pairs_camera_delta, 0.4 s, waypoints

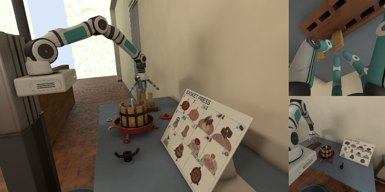R -10 -36 1396, 8 96 25, -18 -24 95, 26, tips 0 -21 146, 113 -37 129, 12 17 146, -13 18 146, -113 -37 129. Base. Camera 470, -7 -96 -26

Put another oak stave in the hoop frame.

position x=+1 y=+15 z=+4 rotation rx=+0.4 ry=-0.1 rz=+0.2 grip=-16 thumb thumb_x=+0 thumb_y=+11 thumb_z=-3 index index_x=-2 index_y=+1 index_z=+2 middle middle_x=-6 middle_y=-9 middle_z=-3 ring ring_x=+7 ring_y=-9 ring_z=-3 little little_x=+4 little_y=+1 little_z=+3 | base forward=+0 left=+0 turn_left=+0.0
